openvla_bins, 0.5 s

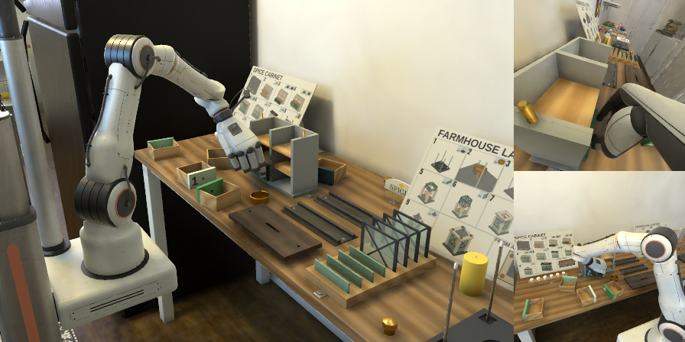R 3 -3 1674, 30 79 54, 43 39 -81, 18, tips 17 40 176, 22 97 178, 9 62 105, -14 57 94, -30 55 85. Base. Camera 694, -2 -92 -39

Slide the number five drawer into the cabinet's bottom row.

130 128 127 128 128 128 51 133 126 128 128 128 128 128 128 128 128 128 128 128 128 128 128 128 128
